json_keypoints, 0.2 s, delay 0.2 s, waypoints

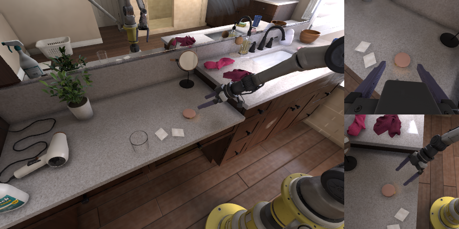R 527 50 138, 59 37 -72, 52 -85 0, 80. Camera 72 463 648, 63 -32 -71, -46 -89 0
{"arm": {"points": [456.0, 5.9, 224.3, 500.6, 92.4, 138.2, 553.0, 7.2, 137.7]}}

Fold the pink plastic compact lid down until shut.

{"done": true}
